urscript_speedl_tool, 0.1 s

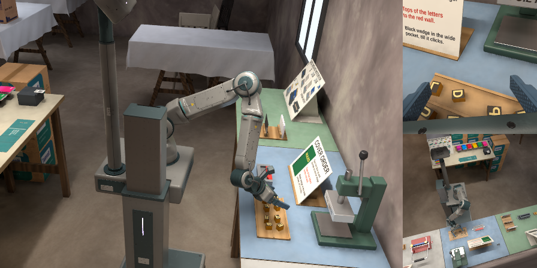R 371 1008 1254, 76 59 28, 35 0 -94, 110. Base. Camera 1107, 3 50 86, 100 -6 0

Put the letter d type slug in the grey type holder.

speedl(in_tool([-0.039, -0.033, 0.031, 0.00, 0.00, 0.00]), a=5)
rq_move(93)
set_base([0.000, 0.000, 0.00])
